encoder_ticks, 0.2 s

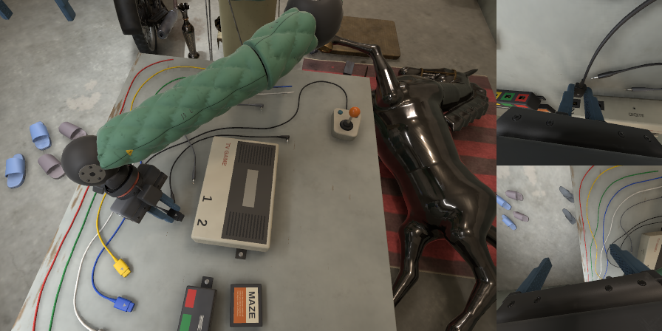R joints 119 67 -103 116 -74 98 -131, 651 -389 1109, 0 0 -100, 0 100 0, 110. L joints 86 -7 -96 50 66 -99 125, 952 -162 836, 19 46 -87, -93 37 -1, 19. Torso joints 586. Camera 1110 11 1415, -44 1 -90, -2 100 2
3404,2815,880,3368,1203,3162,552,110,3022,1971,951,2615,2795,918,3471,19,586

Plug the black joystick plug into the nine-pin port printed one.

3404,2815,880,3368,1203,3162,552,110,3013,1974,967,2626,2807,865,3564,0,586
